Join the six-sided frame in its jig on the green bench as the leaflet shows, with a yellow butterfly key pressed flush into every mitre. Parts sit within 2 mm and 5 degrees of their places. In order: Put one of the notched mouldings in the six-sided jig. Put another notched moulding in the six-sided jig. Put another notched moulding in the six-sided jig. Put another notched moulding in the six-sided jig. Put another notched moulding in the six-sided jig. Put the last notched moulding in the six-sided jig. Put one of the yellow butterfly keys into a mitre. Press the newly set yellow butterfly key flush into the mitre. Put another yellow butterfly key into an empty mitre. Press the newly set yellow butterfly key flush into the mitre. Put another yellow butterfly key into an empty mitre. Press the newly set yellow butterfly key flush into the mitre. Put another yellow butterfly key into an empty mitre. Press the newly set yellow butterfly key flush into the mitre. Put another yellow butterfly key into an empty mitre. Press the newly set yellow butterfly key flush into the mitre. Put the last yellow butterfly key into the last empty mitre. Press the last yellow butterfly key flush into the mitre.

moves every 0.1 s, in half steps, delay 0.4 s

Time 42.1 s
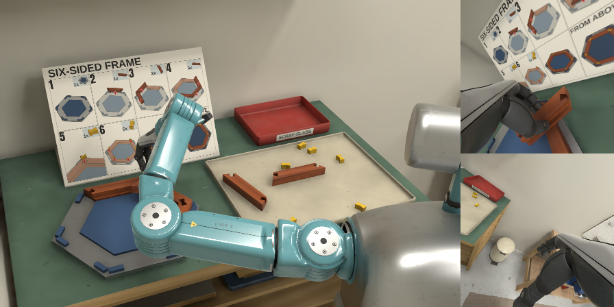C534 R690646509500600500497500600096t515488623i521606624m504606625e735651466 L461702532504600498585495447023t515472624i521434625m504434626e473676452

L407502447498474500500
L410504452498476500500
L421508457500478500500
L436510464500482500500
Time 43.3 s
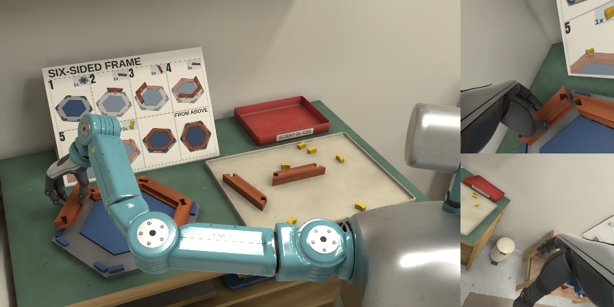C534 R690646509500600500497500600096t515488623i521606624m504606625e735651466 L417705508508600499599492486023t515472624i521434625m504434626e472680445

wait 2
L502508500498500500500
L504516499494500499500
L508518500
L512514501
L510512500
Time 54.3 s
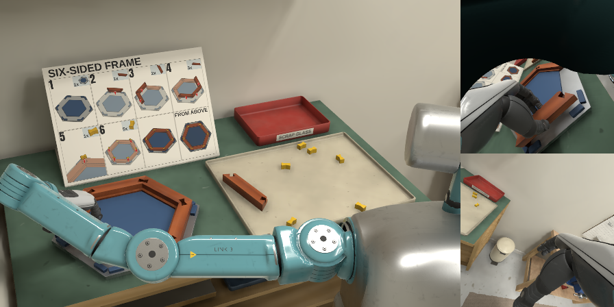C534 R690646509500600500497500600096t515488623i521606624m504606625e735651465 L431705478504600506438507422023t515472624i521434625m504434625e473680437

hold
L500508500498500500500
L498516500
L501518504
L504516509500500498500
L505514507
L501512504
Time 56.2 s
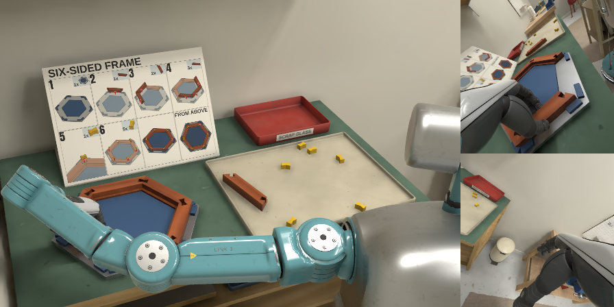C534 R690646509500600500497500600096t515488623i521606624m504606625e735651465 L431712480500600499438499422023t516472624i521434625m504434625e473682434

Lt500501500i500499500m500499500
Lt500501500m500499500
Lt500501500i500498500m500498500
L500498500t500502500i500498500m500498500
L500490500t500506500i500494500m500494500
L504482501t500507500i500494500
L516474510
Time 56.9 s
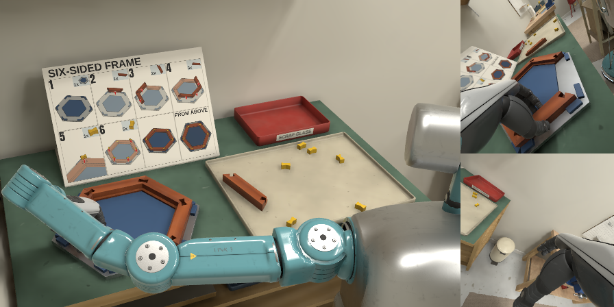C534 R690646509500600500497500600096t515488623i521606624m504606625e735651465 L431712480500600499438499421027t516474624i521432625m504432625e473682434

L531468519500502500500
L553470532500504500500t500501500m500499501e503500478
L572480544500506500500
L585492551500508500500
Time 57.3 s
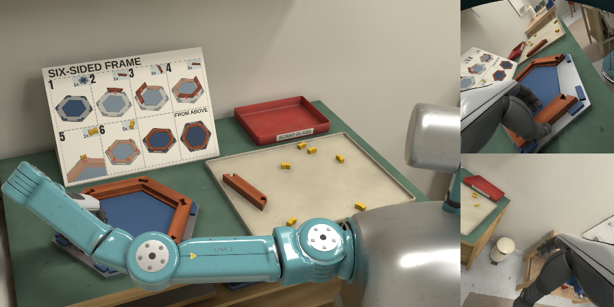C534 R690646509500600500497500600096t515488623i521606624m504606625e735651465 L432709480500600499438499421038t516480624i521426625m504426625e473682435

L592498557502508498500
L596500557503506497500
L596500557500506498500
L594500557500508498500
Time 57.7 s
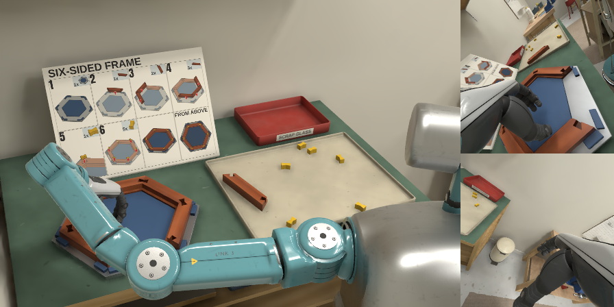C534 R690646509500600500497500600096t515488623i521606624m504606625e735651465 L444704488499600498436498424041t515482624i521425625m504425626e473682431

L596502559502508498500
L596502559502508498500
L596500559500508498500
L594500559500506498500
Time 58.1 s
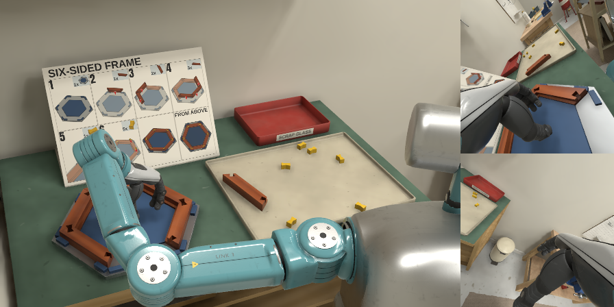C534 R690646509500600500497500600096t515488623i521606624m504606625e735651465 L463703500499600498432498427041t515482624i521425625m504425626e474683428

L594500559502506498500
L594500557502508498500
L594502557502508498500
L590506556502506498500
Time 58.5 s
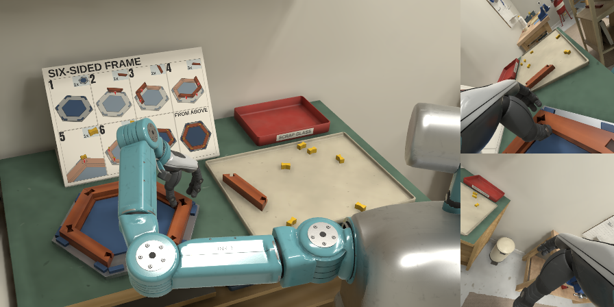C534 R690646509500600500497500600096t515488623i521606624m504606625e735651465 L483704512499600498428498431041t515482624i521425625m504425626e473682433

L585510553500506498500
L570512544500506498500
L556514535
L538512523502502500500
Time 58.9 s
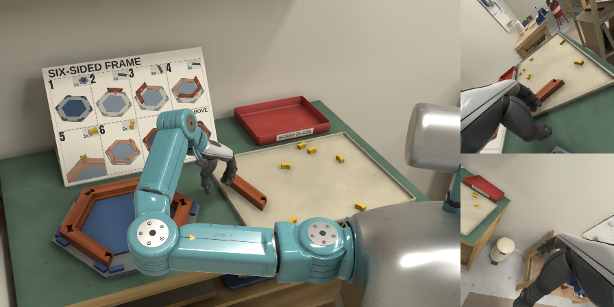C534 R690646509500600500497500600096t515488623i521606624m504606625e735651465 L503704524499600499424499435041t515482624i521425625m504425626e472679444

L524508513
L509506506
L503502503500502498500
L500500500
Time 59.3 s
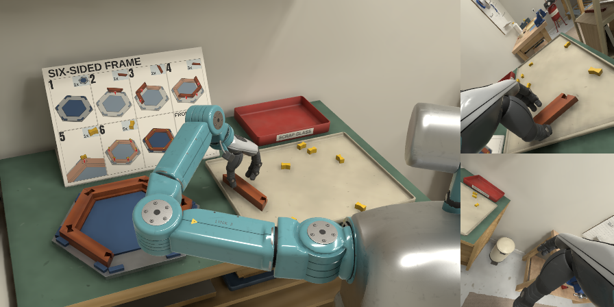C534 R690646509500600500497500600096t515488623i521606624m504606625e735651465 L517707533500600499422500437041t515482624i521425625m504425626e473678455

hold
hold
L500508500
L500516500t500497500i500503500m500504500
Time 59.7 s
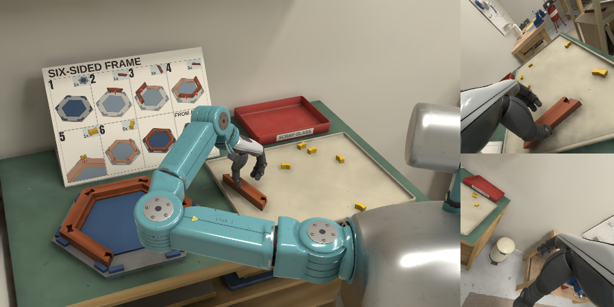C534 R690646509500600500497500600096t515488623i521606624m504606625e735651465 L519708534500600500422500438041t515482624i521425625m504425626e474678458

L500522500t500494500i500505500m500506500
L500522500i500505500m500506500
L500518500t500495500i500505500m500506500
L500512500t500496500i500505500m500506500
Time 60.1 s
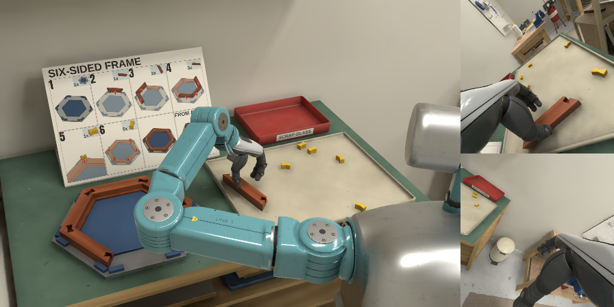C534 R690646509500600500497500600096t515488623i521606624m504606625e735651465 L519709534500600500421500438040t515481624i521426625m504426626e474678457

Lt500501500i500505500m500506500
Li500505500m500501499
L500502500t500498500i500501500m500502499
Lt500487497i500504498m500503498
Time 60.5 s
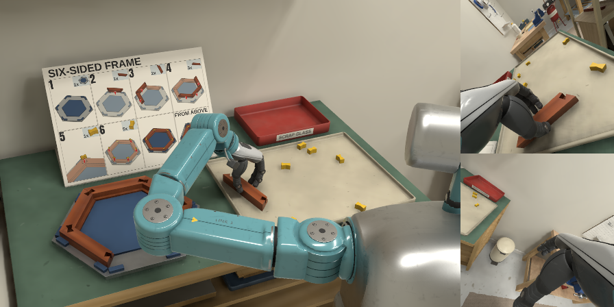C534 R690646509500600500497500600096t515488623i521606624m504606625e735651465 L519713534500600500422500438027t516475625i521432625m504433626e474679457

Lt501477494i499510497m500507498
Lt502472491i499515495m500509497
Lm501510497
L500496500i500516494
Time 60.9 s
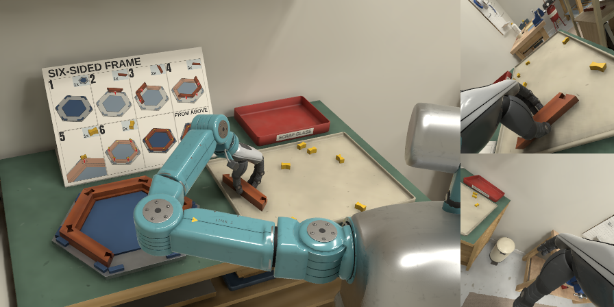C534 R690646509500600500497500600096t515488623i521606624m504606625e735651465 L519713535500600500422500438027t516477625i521435626m504435625e474679457

L500486500
L497472495i499516495
L492462490500496500500
L479456481502488500500
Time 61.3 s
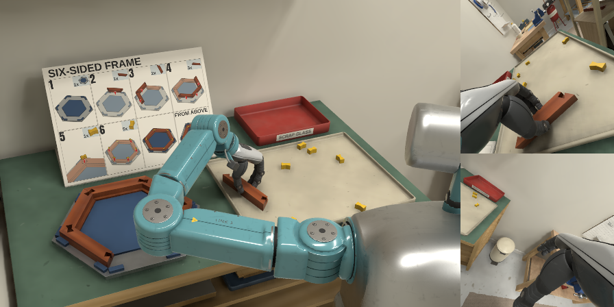C534 R690646509500600500497500600096t515488623i521606624m504606625e735651465 L519713534500600500421500438023t515473624i521435625m504435626e474679457

L468460469500478500500
L457470454500472498500
L448484446500468498500
L445494443502464498500e497522418
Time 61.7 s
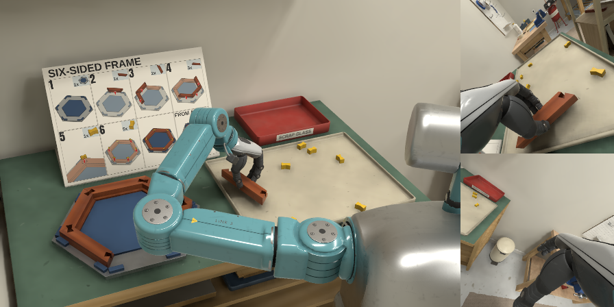C534 R690646509500600500497500600096t515488623i521606624m504606625e735651465 L518707533500600500423500436023t515473624i521435625m505435626e474678456

L443498441502462500500e504526417
L443500441500464500500e509526422
L443498441500464498500e514522425
L443502441500464498500e518526426
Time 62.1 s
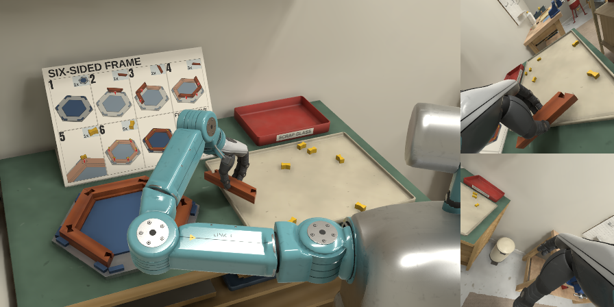C534 R690646509500600500497500600096t515488623i521606624m504606625e735651465 L508702523501600501438502421023t515473624i521435625m505435626e472679444

L443502443500464500500
L443498441502464500500
L444498439502464500500
L443500441500462500500
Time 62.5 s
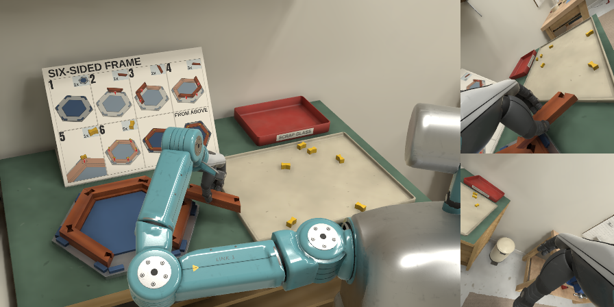C534 R690646509500600500497500600096t515488623i521606624m504606625e735651465 L496702511502600503462503408023t515473624i521435625m505435626e474684427

L443500443500462500500e529518449
L443500443502464500500e531518449
L445500441502464500500e533518452
L445500441502464500500e532512456
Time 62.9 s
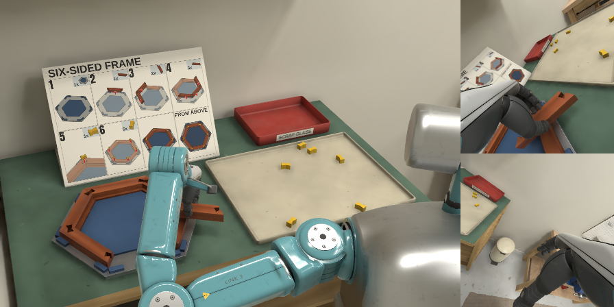C534 R690646509500600500497500600096t515488623i521606624m504606625e735651466 L484702498501600505488505401023t515473624i521435625m505435626e480689412

L446504445500466500500e528512465
L453508453500470500500
L462512459500476502500
L473512472500482502500
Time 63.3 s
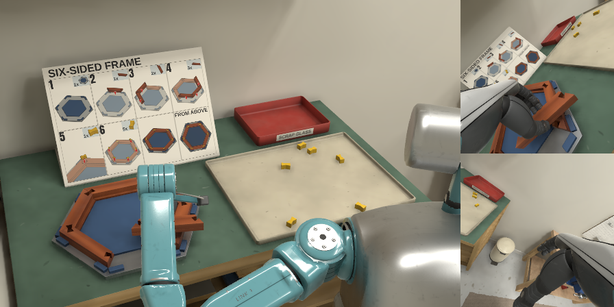C534 R690646509500600500497500600096t515488623i521606624m504606625e735651466 L472702486500600506515506401023t515473624i521435625m505435626e487692401

L483510482500488500500
L490506490500494500500
hold
hold
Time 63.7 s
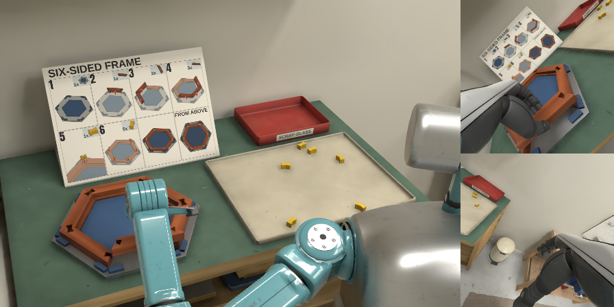C534 R690646509500600500497500600096t515488623i521606624m504606625e735651465 L463704476498600506534507406023t515473624i521435625m505435626e492695394

hold
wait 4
L502508500502502502500
L502516500505504503500
L499518504503502503500
